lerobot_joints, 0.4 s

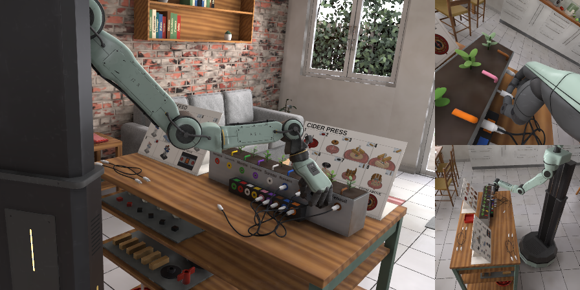R joints 65 37 59 -21 -76 67, 340 -656 934, 23 4 -97, -58 -79 -17, 0, tips 22 43 128, 25 67 130, 8 54 76, -13 52 67. Torso joints 767. Base. Camera -909 -567 1468, 94 18 -28, 20 -98 5
{"j1.pos": 64.7, "j2.pos": 36.6, "j3.pos": 59.2, "j4.pos": -20.6, "j5.pos": -76.2, "j6.pos": 67.1, "grip.pos": 0, "thumb_x.pos": 22.2, "thumb_y.pos": 42.7, "thumb_z.pos": 127.7, "index_x.pos": 24.6, "index_y.pos": 67.4, "index_z.pos": 130.1, "middle_x.pos": 8.3, "middle_y.pos": 53.7, "middle_z.pos": 75.9, "ring_x.pos": -13.5, "ring_y.pos": 52.1, "ring_z.pos": 67.5, "t1.pos": 766.7, "forward.pos": 0.0, "left.pos": 0.0, "turn_left.pos": 0.0}

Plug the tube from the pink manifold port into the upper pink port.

{"j1.pos": 64.4, "j2.pos": 37.5, "j3.pos": 57.7, "j4.pos": -20.6, "j5.pos": -75.4, "j6.pos": 67.4, "grip.pos": 0, "thumb_x.pos": 26.2, "thumb_y.pos": 59.7, "thumb_z.pos": 119.7, "index_x.pos": 28.4, "index_y.pos": 50.3, "index_z.pos": 119.2, "middle_x.pos": 8.3, "middle_y.pos": 53.2, "middle_z.pos": 76.7, "ring_x.pos": -13.5, "ring_y.pos": 52.2, "ring_z.pos": 67.5, "t1.pos": 766.7, "forward.pos": 0.0, "left.pos": 0.0, "turn_left.pos": 0.0}
